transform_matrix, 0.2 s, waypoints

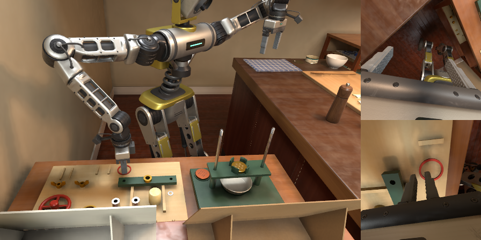R 168 -432 40, 0 0 -100, -84 54 0, 17. L 318 256 411, 0 0 -100, 0 -100 0, 110. Base. Camera 775 -802 703, -57 63 -54, 72 69 5
right matrix: -0.537 -0.843 0.003 0.168 -0.843 0.537 0.004 -0.432 -0.005 -0.001 -1.000 0.040; gripper: 0.017
left matrix: 1.000 0.001 0.001 0.318 0.001 -1.000 -0.001 0.256 0.001 0.001 -1.000 0.411; gripper: 0.110
base: 0.000 0.000 0.000

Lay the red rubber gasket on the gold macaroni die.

right matrix: -0.536 -0.844 0.002 0.168 -0.844 0.536 0.002 -0.433 -0.003 -0.001 -1.000 0.039
